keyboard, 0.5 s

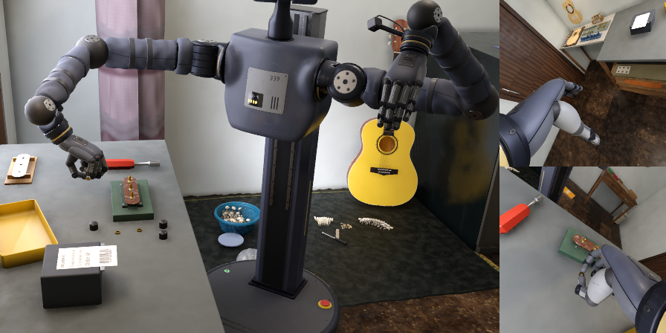R -379 688 1423, 0 100 1, 100 0 9, 1, tips 18 34 106, 20 56 108, 7 45 62, -10 43 56, -22 42 51. L 325 394 1217, 0 100 0, 45 0 89, 96, tips 15 12 123, 21 -106 124, 4 -106 125, -13 -107 122, -28 -104 102. Camera 740, 2 40 92, 100 -6 0

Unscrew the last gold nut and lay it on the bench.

R> a44 f7 s17 e49 x1
